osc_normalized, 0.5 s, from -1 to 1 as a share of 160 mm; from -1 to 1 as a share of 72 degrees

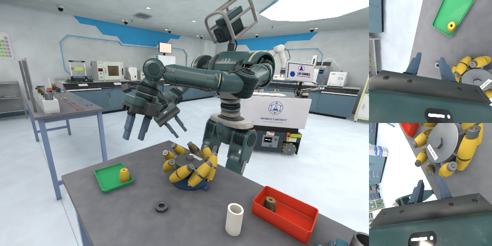R 452 160 154, -38 59 -71, 82 -14 -56, 34. L 681 256 216, 35 2 -94, -90 -29 -34, 45. Base. Camera 826 762 424, -52 -80 -31, -84 54 3

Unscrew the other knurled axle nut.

[-0.088, 0.130, -0.164, 0.006, 0.004, 0.000, 0.38, 0.000, 0.000, 0.000, 0.000, 0.000, 0.000, 0.18, 0.000, 0.000, 0.000]
